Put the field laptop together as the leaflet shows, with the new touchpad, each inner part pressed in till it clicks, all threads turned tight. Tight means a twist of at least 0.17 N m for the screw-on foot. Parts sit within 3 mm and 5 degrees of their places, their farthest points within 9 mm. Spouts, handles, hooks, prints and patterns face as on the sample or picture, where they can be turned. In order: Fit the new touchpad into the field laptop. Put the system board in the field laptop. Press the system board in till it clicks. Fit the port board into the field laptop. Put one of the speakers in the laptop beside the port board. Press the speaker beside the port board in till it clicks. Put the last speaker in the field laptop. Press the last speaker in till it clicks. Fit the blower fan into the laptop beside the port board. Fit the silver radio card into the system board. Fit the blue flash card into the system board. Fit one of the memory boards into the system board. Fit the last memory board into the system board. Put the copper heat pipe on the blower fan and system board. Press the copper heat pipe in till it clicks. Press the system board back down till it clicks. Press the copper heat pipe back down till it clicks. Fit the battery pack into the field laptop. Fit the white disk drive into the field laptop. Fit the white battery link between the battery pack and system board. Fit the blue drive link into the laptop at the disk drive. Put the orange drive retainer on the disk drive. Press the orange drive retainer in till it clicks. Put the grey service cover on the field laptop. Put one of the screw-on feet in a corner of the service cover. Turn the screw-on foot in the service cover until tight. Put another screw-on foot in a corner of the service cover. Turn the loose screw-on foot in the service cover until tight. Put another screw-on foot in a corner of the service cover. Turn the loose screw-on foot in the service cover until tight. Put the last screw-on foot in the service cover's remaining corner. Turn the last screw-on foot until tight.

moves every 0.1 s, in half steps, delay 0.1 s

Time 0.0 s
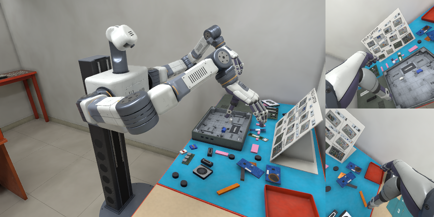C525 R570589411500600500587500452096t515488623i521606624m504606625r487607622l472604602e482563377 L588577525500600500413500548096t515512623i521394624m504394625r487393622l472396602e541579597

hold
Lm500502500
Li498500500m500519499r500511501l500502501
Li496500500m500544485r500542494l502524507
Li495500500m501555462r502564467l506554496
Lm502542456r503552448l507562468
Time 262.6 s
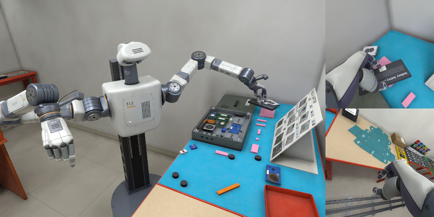C525 R424603381500600500558500418015t515525625i515568625m506543574r490541566l478539560e341586434 L652636552521595478427500432028t515482625i516424626m506455563r490457556l478458551e557573593

L417490484498450501500
L428490486498458501500
L445492489501468502500
L469494494501482502500
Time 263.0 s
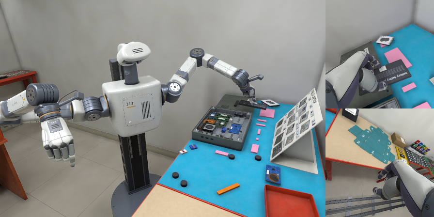C525 R424603381500600500558500418015t515525625i515568625m506543574r490541566l478539560e341586434 L636634549528595486454500411028t515482625i516424626m506455563r490457556l478458551e556568592

hold
hold
hold
hold
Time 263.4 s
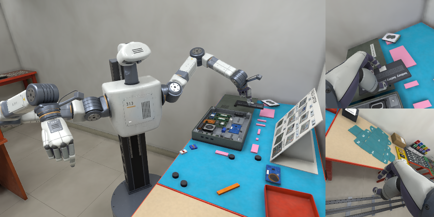C525 R424603381500600500558500418015t515525625i515568625m506543574r490541566l478539560e341586434 L633634548528595488459500409028t515482625i516424626m506455563r490457556l478458551e556568592

R500496500 L500494500
R500486500e500488500 L500484500e501490502
R500470500e500470500 L500468500e501472502
R498454501e500454500 L500452500e500456500
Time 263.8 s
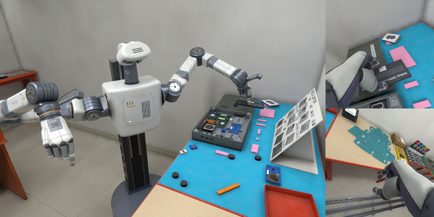C525 R424601381500600500558500418015t515525625i515568625m506543574r490541566l478539560e341586434 L633632548528595488459500409028t515482625i516424626m506455563r490457556l478458551e556568592

R498442501e502448499 L498440501e498450501
R499444498e502448499 L498440501e498450501
R499448498e502450499 L500444500e498450501
R500454500e500452500 L500452500e500452500
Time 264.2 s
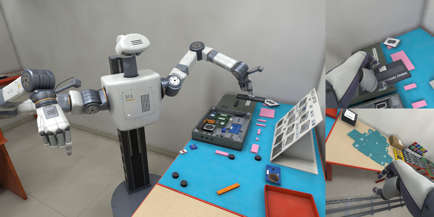C525 R424591381500600500558500418015t515525625i515568625m506543574r490541566l478539560e341576434 L633622548528595487459500409028t515482625i516424626m506455563r490457556l478458551e556559592

R498450501e500452500 L500450500e500452500
R498452501e500452500 L500450500e500450500
R498452501e500452500 L500450500e500450500
R500458500e498454501 L497456499e502452499
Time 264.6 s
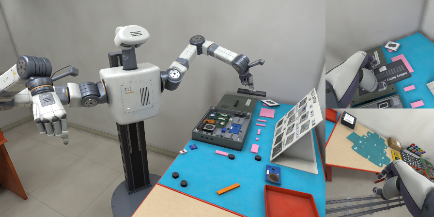C525 R424580381500600500558500418015t515525625i515568625m506543574r490541566l478539560e341565434 L633611548528595487459500409028t515482625i516424626m506455563r490457556l478458551e556547592

R500466500e496458502 L497464499e502456499
R500482500 L498480501e502472499
L500492500
hold
